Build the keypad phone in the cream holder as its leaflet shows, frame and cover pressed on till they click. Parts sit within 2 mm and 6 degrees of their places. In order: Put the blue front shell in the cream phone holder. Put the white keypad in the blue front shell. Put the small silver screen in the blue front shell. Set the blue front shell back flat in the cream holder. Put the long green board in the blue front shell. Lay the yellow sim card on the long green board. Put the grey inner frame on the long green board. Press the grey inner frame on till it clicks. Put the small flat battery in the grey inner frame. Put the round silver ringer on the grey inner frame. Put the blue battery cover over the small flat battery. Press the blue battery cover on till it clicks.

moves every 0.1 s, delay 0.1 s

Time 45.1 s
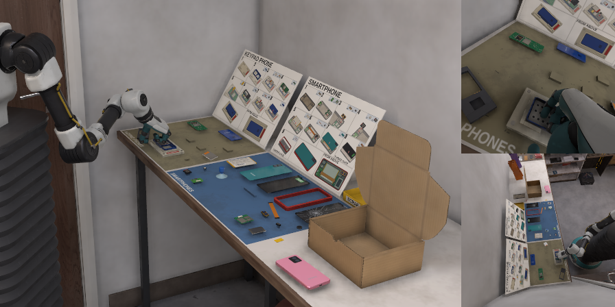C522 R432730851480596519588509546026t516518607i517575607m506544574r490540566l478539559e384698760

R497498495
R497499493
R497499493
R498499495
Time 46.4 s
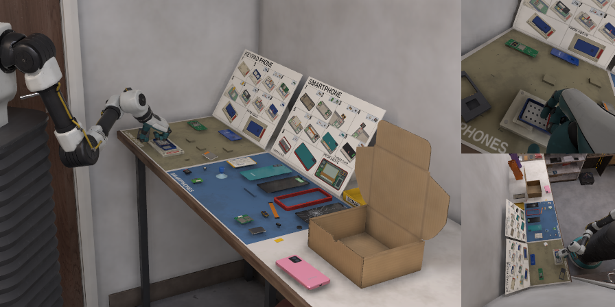C522 R434726847485595528588500547026t516518607i516575608m506544574r490540566l478539559e386699750

R514487488518499490500
R513489489517499491500
R511490491515499492500
R507492494511500495500
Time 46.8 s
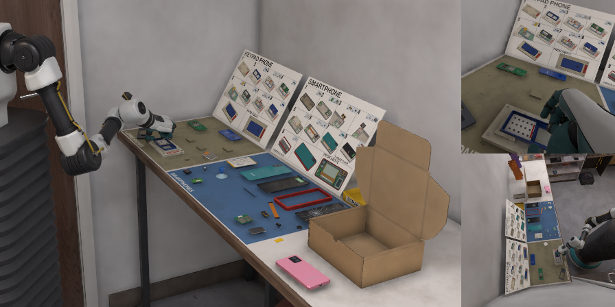C522 R440721844495587548587479546026t516518607i516575608m506544574r490540566l478539559e391697735

R503496497506500497500
hold
hold
hold
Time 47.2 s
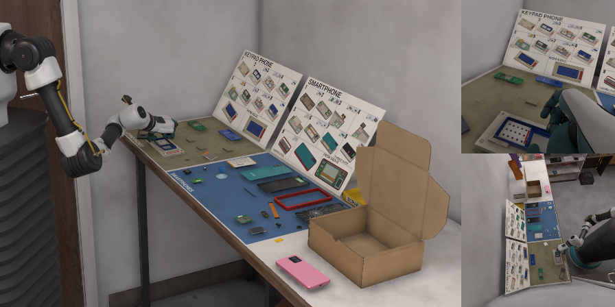C522 R441721843497585553586475545026t516518607i516575608m506544574r490540566l478539559e392696732

hold
hold
R499499501
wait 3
R510498495499499501500i500499499
R522498488498498502500t500501500
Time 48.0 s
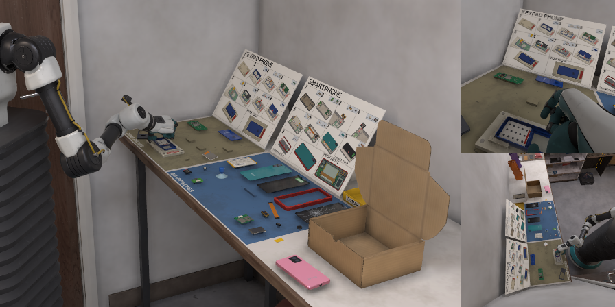C522 R441721844497585553586475545026t516518607i516575608m506544574r490540566l478539559e393696732

R537498480496497504500
R545498476495497505500
R549497474494496505500
R550497473494496505500
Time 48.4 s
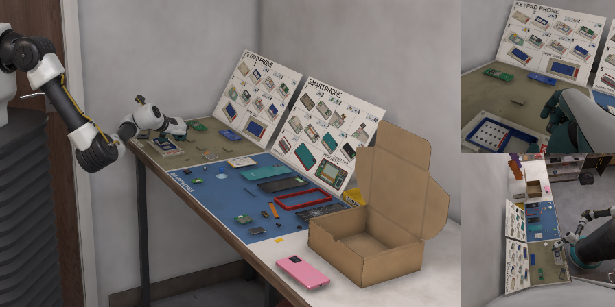C522 R458721835489588547585483550025t517519607i516574607m506544574r490540566l478539559e413682724

R550497472494496506500
R551496472495496506500
R550496473495496505500
R547497475495497505500
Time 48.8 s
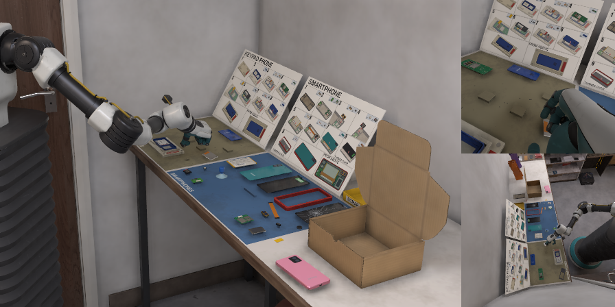C522 R476720825481589541583493555025t517519607i516574607m506544574r490540566l478539559e428663721

R536497480496497504500
R525497486497498503500
R513497492
hold
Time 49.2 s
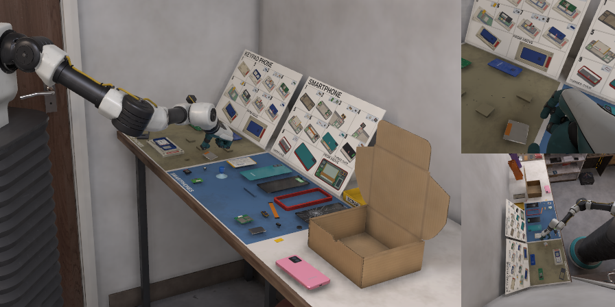C522 R490720818475590535581500558025t517519607i516574607m506544574r490540566l478539559e432657724

hold
hold
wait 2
R498498500
hold
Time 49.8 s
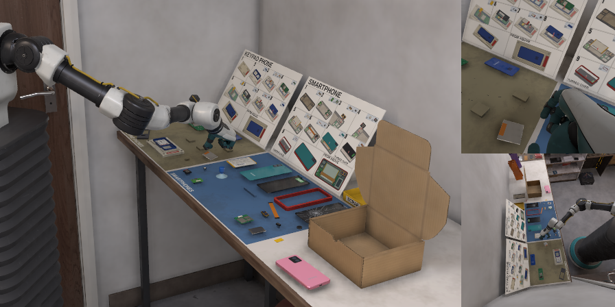C522 R490720818475590535581500558025t517519607i516574607m506544574r490540566l478539559e432657724

hold
R494507507502495500500
R489515515505490500500
R485523522507487500500
R486523524507487500500
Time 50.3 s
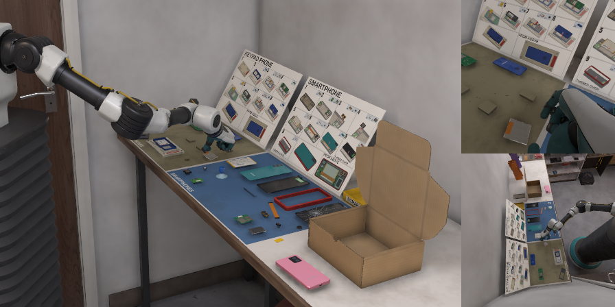C522 R487725822471588537575497566025t517519607i516574607m506544574r490540566l478539559e430664729

R488521519506490500500
R492516511
R495510504
hold
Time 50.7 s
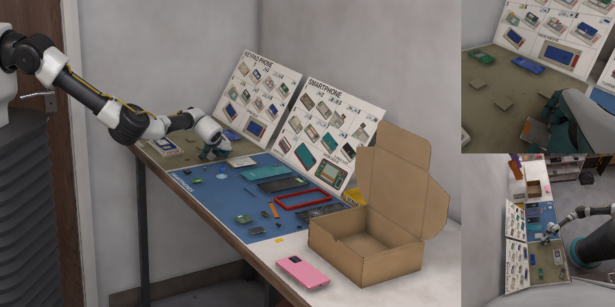C522 R483733828467586539569493572025t517519607i516574607m506544574r490540566l478539559e426671737

hold
hold
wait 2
R500497499
hold
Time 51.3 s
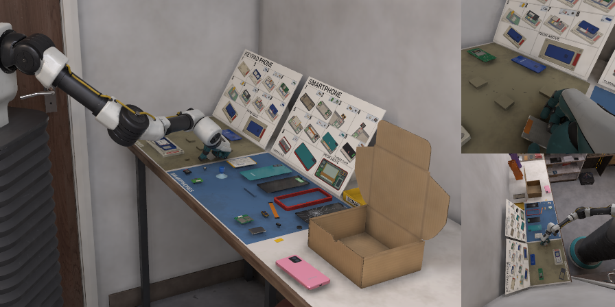C522 R484733828468586539569493572025t517519607i516574607m506544574r490540566l478539559e426671737

R500497499
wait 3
R498498500
R498499500
hold
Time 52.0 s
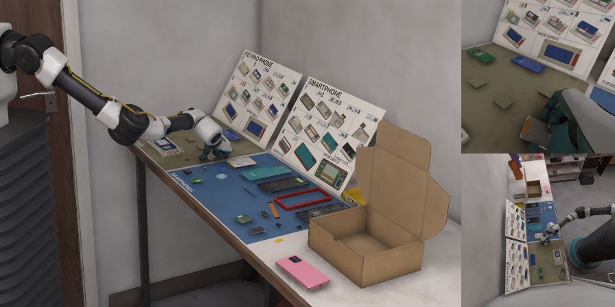C522 R484732827468586539569493572025t517519607i516574607m506544574r490540566l478539559e426671737

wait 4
R498498500
R497498500
hold
hold
